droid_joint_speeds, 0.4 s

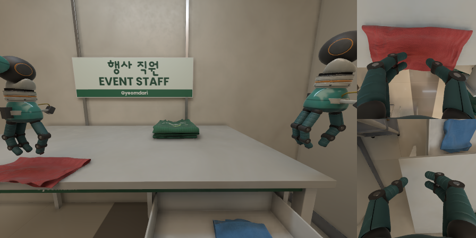R joints 79 85 -55 97 90 -84 -58, 520 -386 908, 10 0 -99, 1 100 0, 35, tips 0 -27 146, 12 25 147, -12 25 147. L joints 94 82 -83 75 -79 77 -81, 550 460 873, 1 1 -100, -8 -100 -1, 39, tips 0 29 146, 12 -27 147, -12 -28 147. Torso joints 427. Base. Head 0 9. Camera 195 0 1021, 99 0 -15, 0 -100 0

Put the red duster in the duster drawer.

[0.00, 0.00, 0.00, 0.00, 0.00, 0.00, 0.00, 0.72, 0.000, 0.000, 0.000, 0.000, 0.000, 0.000, 0.000, 0.000, 0.000, 0.01, -0.02, -0.10, -0.03, 0.04, -0.08, -0.05, 0.69, 0.000, 0.000, 0.000, 0.000, 0.000, 0.000, 0.000, 0.000, 0.000, 0.001, 0.000, 0.000, 0.000, 0.00, 0.00]
